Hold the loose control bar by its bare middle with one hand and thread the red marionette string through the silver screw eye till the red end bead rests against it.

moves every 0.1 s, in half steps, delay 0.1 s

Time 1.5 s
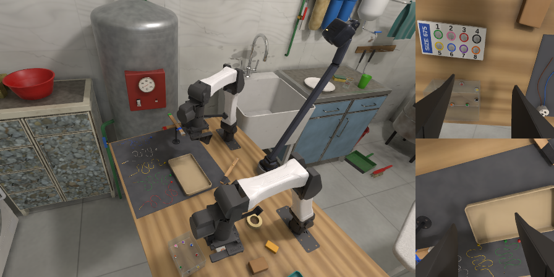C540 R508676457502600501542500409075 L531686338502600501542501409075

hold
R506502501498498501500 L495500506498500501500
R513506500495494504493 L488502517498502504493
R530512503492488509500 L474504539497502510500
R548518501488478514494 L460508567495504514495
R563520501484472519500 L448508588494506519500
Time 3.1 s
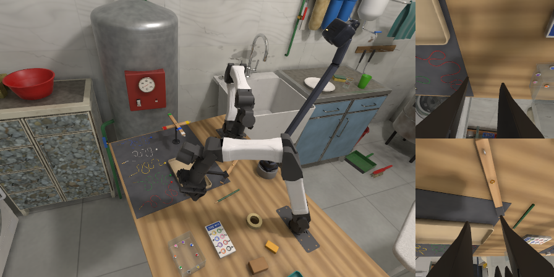C540 R546691456478590462584498446039 L499692387465593491530501404036

R522546489492490509500 L432510603492506523494
R504552482495494506500 L430514604492506523500
R489556478 L429516605494506522497
R486552481 L432522596494504519500
R485540486 L438530581495504516500
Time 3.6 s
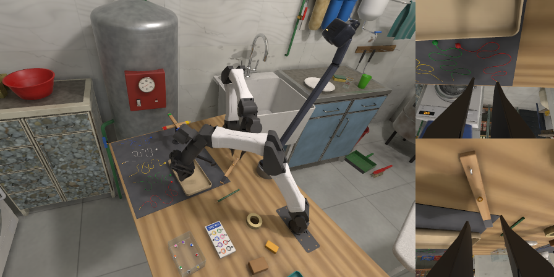C540 R549701452476586456588500452039 L483693410449585488524501403027

R491526492 L452542556496502511500
R496516498 L465552531498502507500
L474550515
L480540510
L492532506
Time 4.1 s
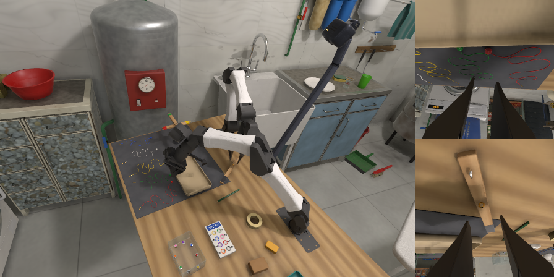C540 R548705450475586456587500451039 L474701419442581487523501403027

L497526502
hold
hold
hold
L499524498
L499528498
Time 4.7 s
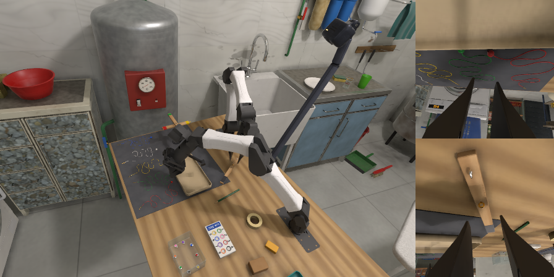C540 R548705450475586456587500451039 L473702420442581488523501403027

L502538499
L502546496
L502554493
L500552497
L500552497
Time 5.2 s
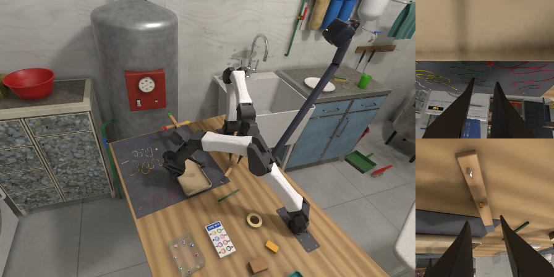C540 R548705450475586456587500451039 L473707419442581487523501403027

L500550497
L501544494
L501538494
hold
hold
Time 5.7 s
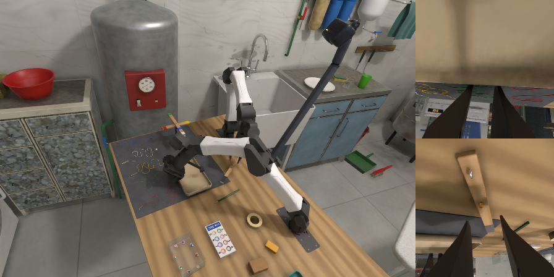C540 R548705450475586456587500451039 L473713420442580488523502403027

hold
L502522493498500497481
hold
L502522493
L504522492496500495497
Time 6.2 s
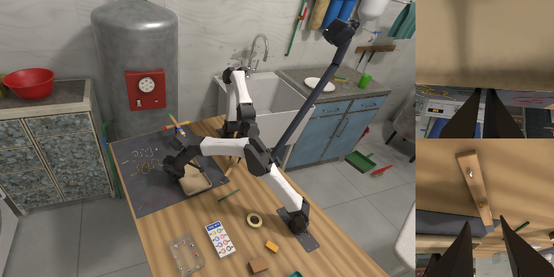C540 R548705450475586456587500451039 L472714420441580488523502403009

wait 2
L504514492
L503504490
L504482492
L502452496
L496424498498502501500
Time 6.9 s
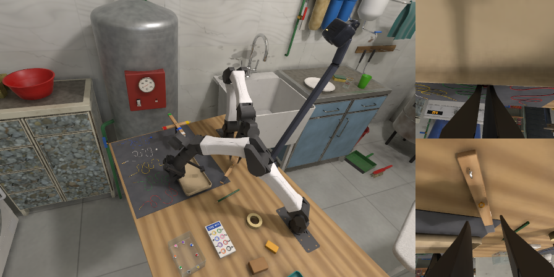C540 R548705450475586456587500451039 L473711419443581487523501403008

L495406496499502508500
L498394497500508517500
L498372494503512528500
L499352498505516536500
L500342500507520542500
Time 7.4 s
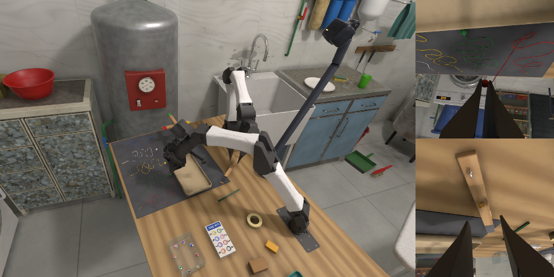C540 R548705450475586456587500451039 L473692419435575491517503402008

L503346500508522544500
L506356501508522541500
L507366500506520538500
L508370497504520539500
L506370495504520539500
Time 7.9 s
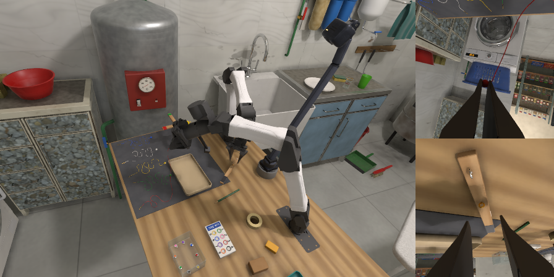C540 R548705450475586456587500451039 L473658419414550507499511401008

L504364492504520539500
L504358492505520541500
L510358493507520542500
L512354496508520544500
L512352499508520544500
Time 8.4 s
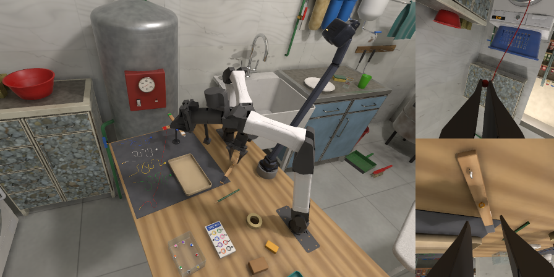C540 R548705450475586456587500451039 L473630419405522523479512403008

L510352497505520544500
L512346496505518544500
L515338494506518545500
L517336492507518547500
L517348490508518544500
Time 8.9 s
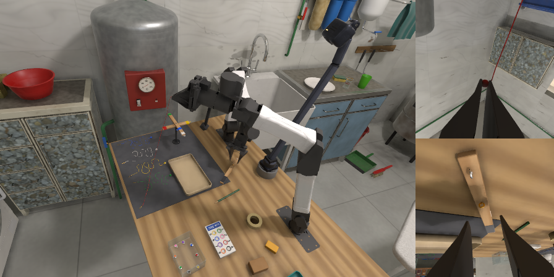C540 R548705450475586456587500451039 L476600420408491538461507408008

L519366488506516538500
L528390481504510529500
L544410475504506522500
L557422470505504516500
L571422465506502515500
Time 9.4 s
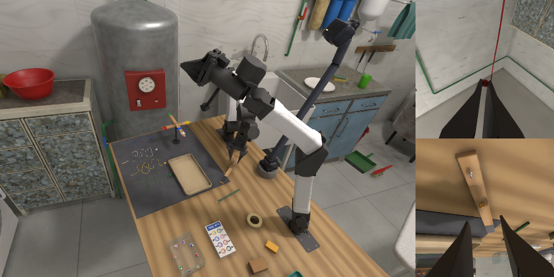C540 R548705450475586456587500451039 L483572416417466545452501412008

L590408460508500517500
L605398457508500517500
L612394457508500517500
L611400455508498517500
L594426462508498514500
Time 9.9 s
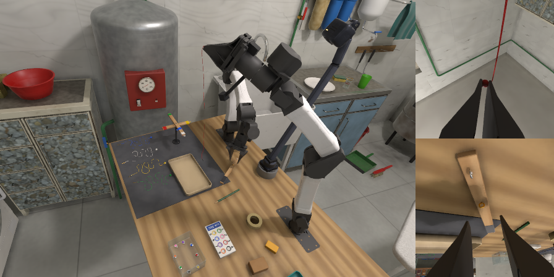C540 R548705450475586456587500451039 L501554408421456543452500412008

L569458472506500508500
L540492483502500503500
L516518491
L502528496
L500522497
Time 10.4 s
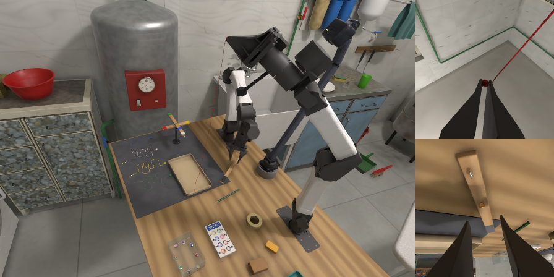C540 R547705450475586456587500451039 L512549403424451541452500412008

L505510496
hold
L509496496
hold
hold
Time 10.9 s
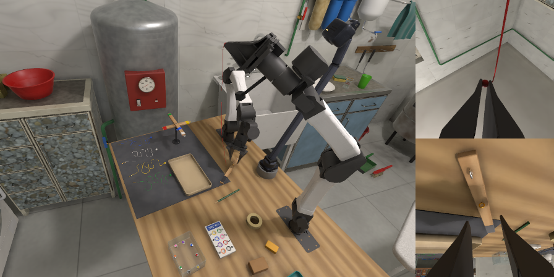C540 R547705450475586456587500451039 L512551403423451541452500412008

hold
hold
hold
hold
hold
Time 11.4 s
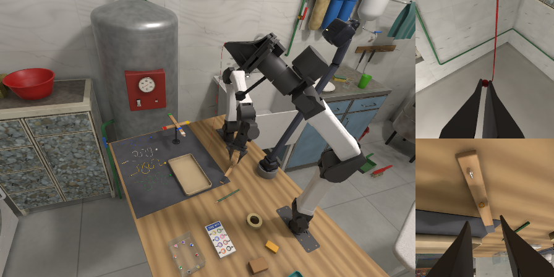C540 R547705450475586456587500451039 L512551403423451541452500412008

hold
hold
hold
hold
hold
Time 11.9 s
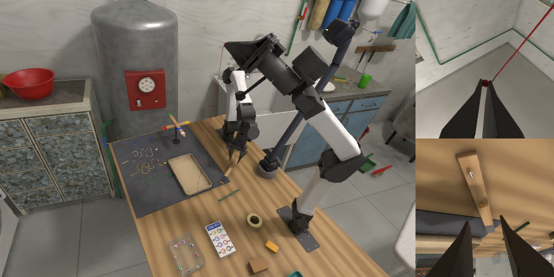C540 R547705450475586456587500451039 L512551403423451541452500412008

hold
hold
hold
hold
hold
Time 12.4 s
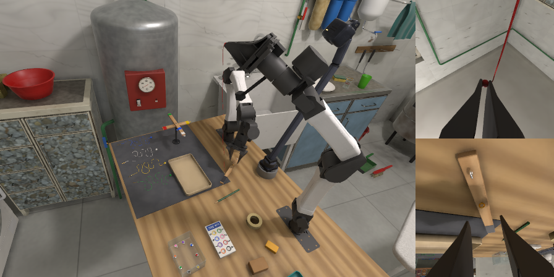C540 R547705450475586456587500451039 L512551403423451541452500412008

hold
hold
hold
hold
hold
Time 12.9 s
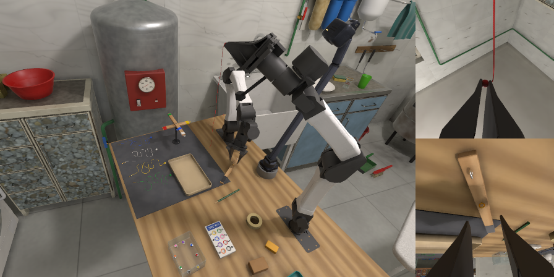C540 R547705450475586456587500451039 L512551403423451541452500412008

hold
hold
hold
hold
hold
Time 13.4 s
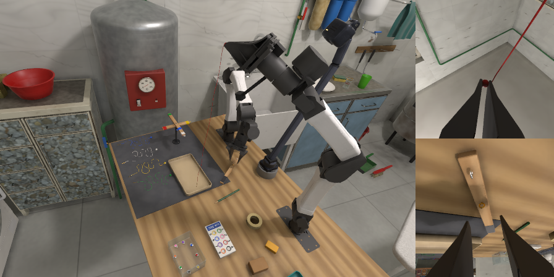C540 R547705450475586456587500451039 L512551403423451541452500412008

hold
hold
hold
hold
hold
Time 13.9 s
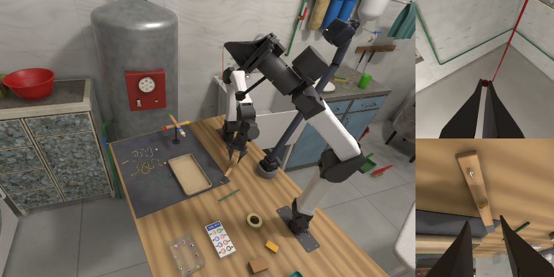C540 R547705450475586456587500451039 L512551403423451541453500412008

hold
hold
hold
hold
hold
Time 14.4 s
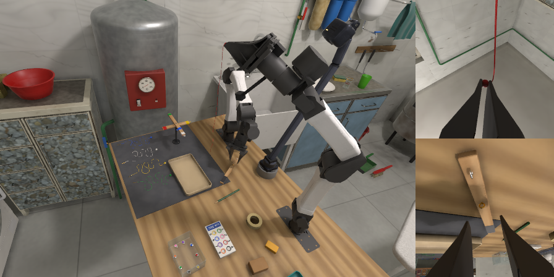C540 R547705450475586456587500451039 L512551403423451541453500412008

hold
hold
hold
hold
hold
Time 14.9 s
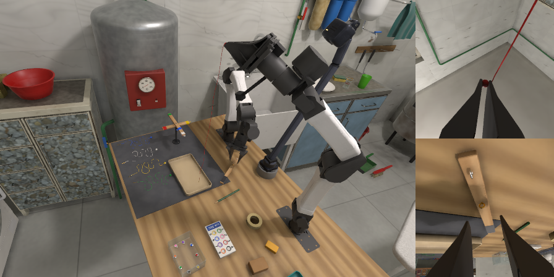C540 R547705450475586456587500451039 L512551403423451541453500412008

hold
hold
hold
hold
hold
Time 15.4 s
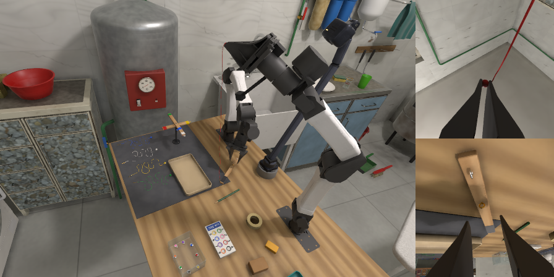C540 R547705450475586456587500451039 L512551403423451541453500412008

hold
hold
hold
hold
hold
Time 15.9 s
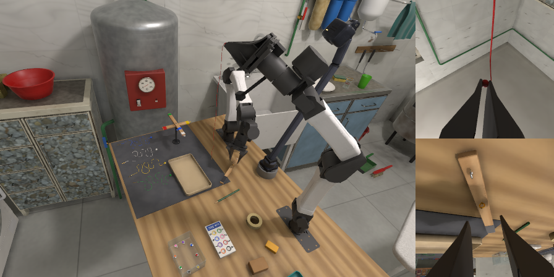C540 R547705450475586456587500451039 L512551403423451541453500412008

hold
hold
hold
hold
hold
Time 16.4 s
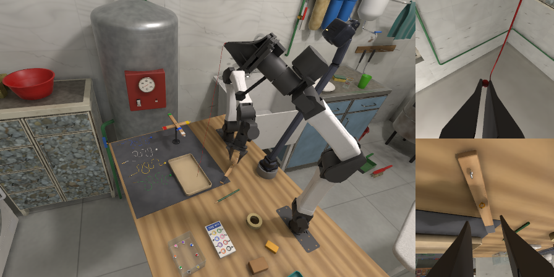C540 R547705450475586456587500451039 L512551403423451541453500412008

hold
hold
hold
hold
hold
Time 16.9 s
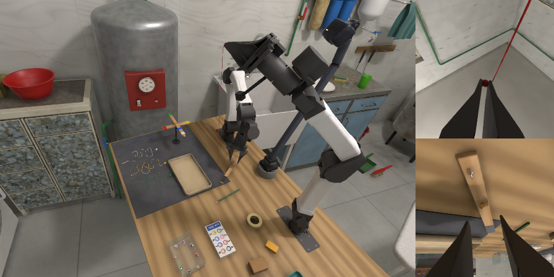C540 R547705450475586456587500451039 L512551403423451541453500412008

hold
hold
hold
hold
hold
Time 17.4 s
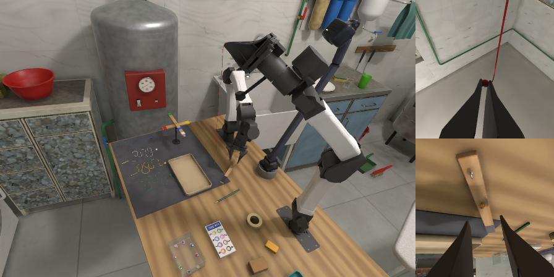C540 R547705450475586456587500451039 L512551403423451541453500412008

hold
hold
hold
hold
hold
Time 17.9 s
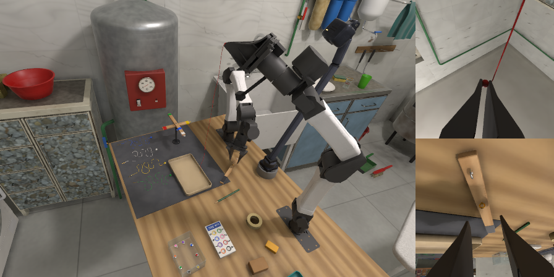C540 R547705450475586456587500451039 L512551403423451541453500412008

hold
hold
hold
hold
hold
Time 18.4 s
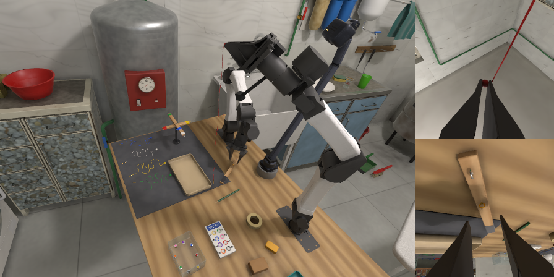C540 R547705450475586456587500451039 L512551403423451541453500412008

hold
hold
hold
hold
hold
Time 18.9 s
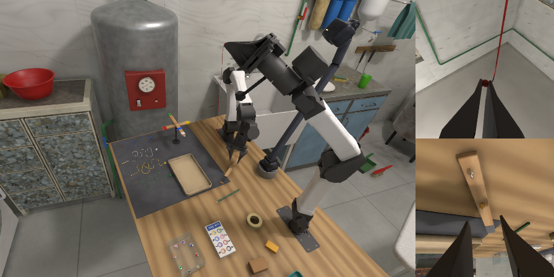C540 R547705450475586456587500451039 L512551403423451541453500412008

hold
hold
hold
hold
hold
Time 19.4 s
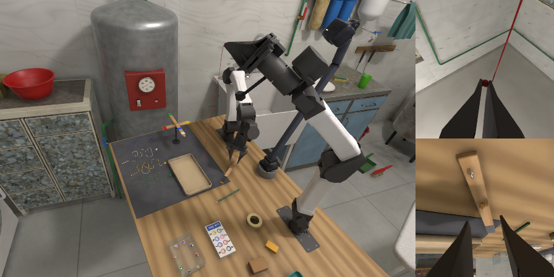C540 R547705450475586456587500451039 L512551403423451541453500412008

hold
hold
hold
hold
hold
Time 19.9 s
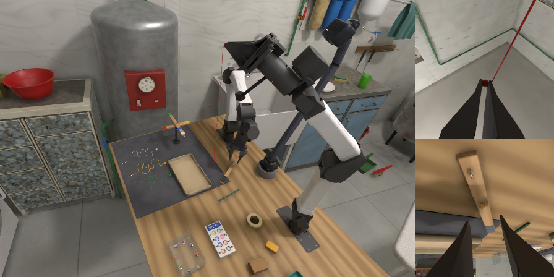C540 R547705450475586456587500451039 L512551403423451541453500412008

hold
hold
hold
hold
hold
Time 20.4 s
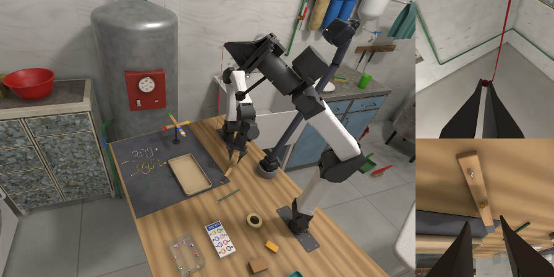C540 R547705450475586456587500451039 L512551403423451541453500412008

hold
hold
hold
hold
hold
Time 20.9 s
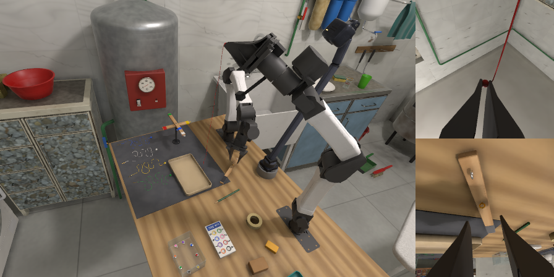C540 R547705450475586456587500451039 L512551403423451541453500412008

hold
hold
hold
hold
hold
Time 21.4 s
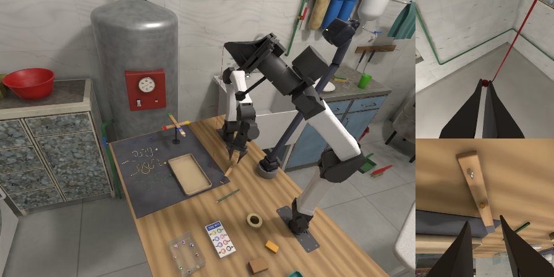C540 R547705450475586456587500451039 L512551403423451541453500412008

hold
hold
hold
hold
hold
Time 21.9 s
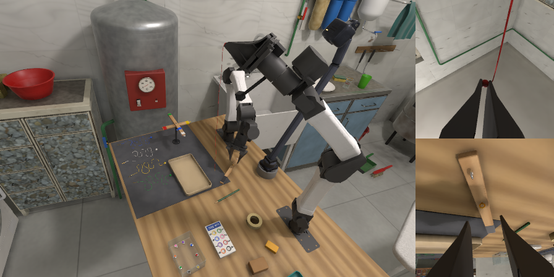C540 R547705450475586456587500451039 L512551403423451541453500412008

hold
hold
hold
hold
hold
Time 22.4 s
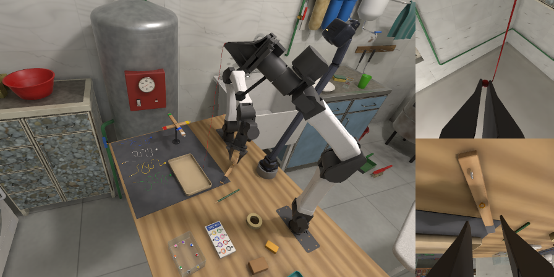C540 R547705450475586456587500451039 L512551403423451541453500412008

hold
hold
hold
hold
hold
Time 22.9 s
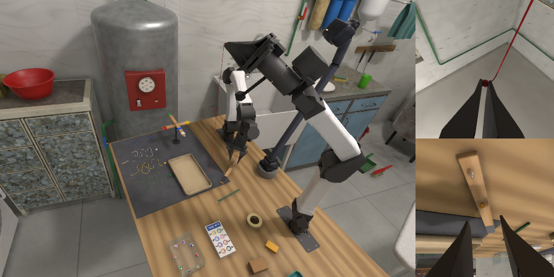C540 R547705450475586456587500451039 L512551403423451541453500412008

hold
hold
hold
hold
hold
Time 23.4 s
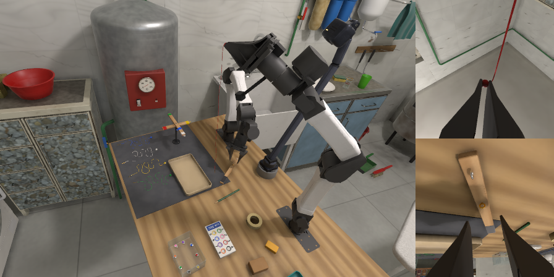C540 R547705450475586456587500451039 L512551403423451541453500412008

hold
hold
hold
hold
hold
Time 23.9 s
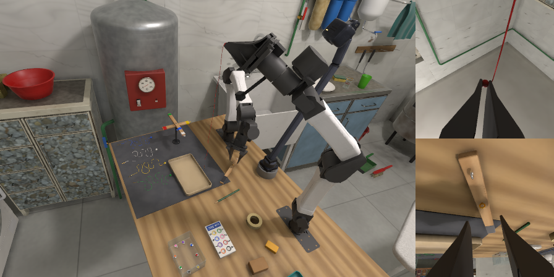C540 R547705450475586456587500451039 L512551403423451541453500412008

hold
hold
hold
hold
hold
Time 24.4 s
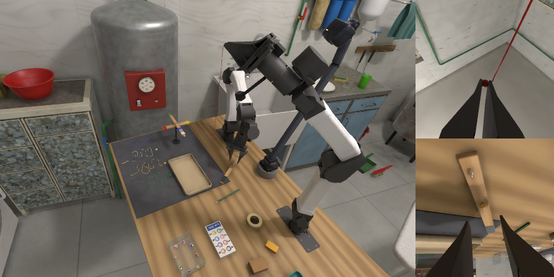C540 R547705450475586456587500451039 L512551403423451541453500412008

hold
hold
hold
hold
hold
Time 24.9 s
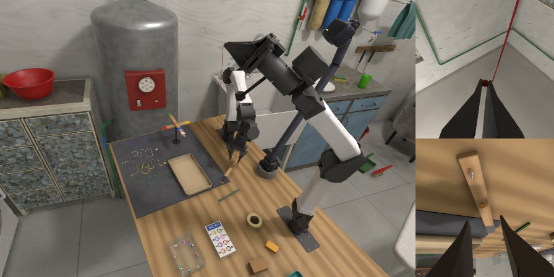C540 R547705450475586456587500451039 L512551403423451541453500412008

hold
hold
hold
hold
hold
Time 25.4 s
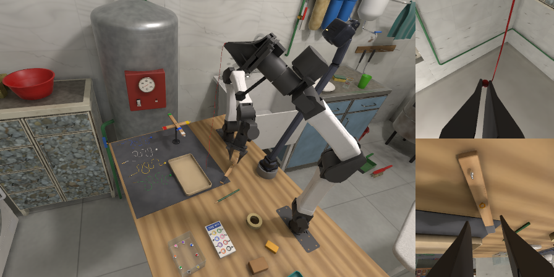C540 R547705450475586456587500451039 L512551403423451541453500412008

hold
hold
hold
hold
hold
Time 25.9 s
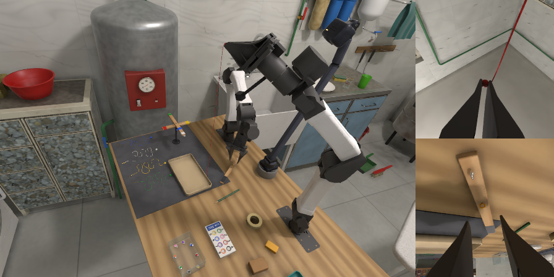C540 R547705450475586456587500451039 L512551403423451541453500412008

hold
hold
hold
hold
hold
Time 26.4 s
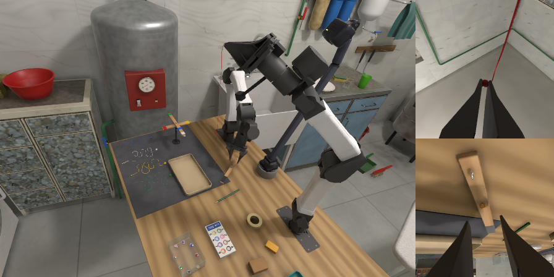C540 R547705450475586456587500451039 L512551403423451541453500412008

hold
hold
hold
hold
hold
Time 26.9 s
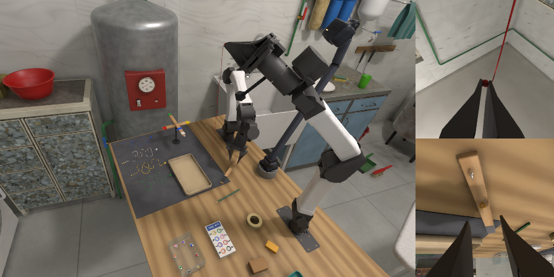C540 R547705450475586456587500451039 L512551403423451541453500412008

hold
hold
hold
hold
hold
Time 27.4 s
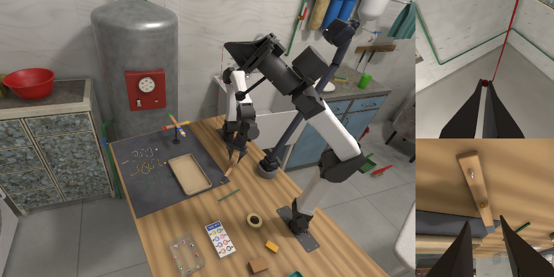C540 R547705450475586456587500451039 L512551403423451541453500412008

hold
hold
hold
hold
hold
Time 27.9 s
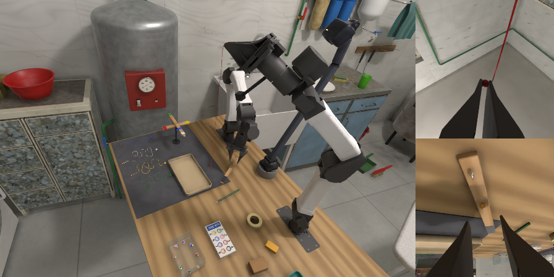C540 R547705450475586456587500451039 L512551403423451541453500412008

hold
hold
hold
hold
hold
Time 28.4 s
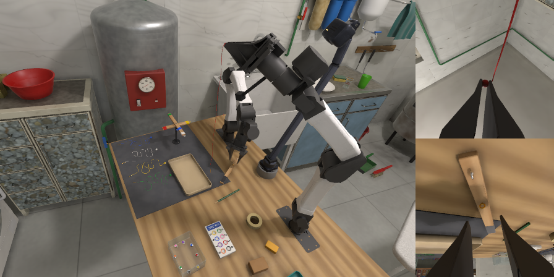C540 R547705450475586456587500451039 L512551403423451541453500412008

hold
hold
hold
hold
hold
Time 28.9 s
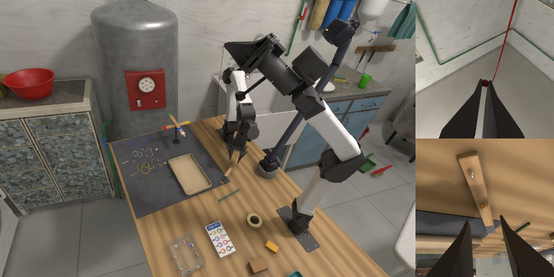C540 R547705450475586456587500451039 L512551403423451541453500412008

hold
hold
hold
hold
hold
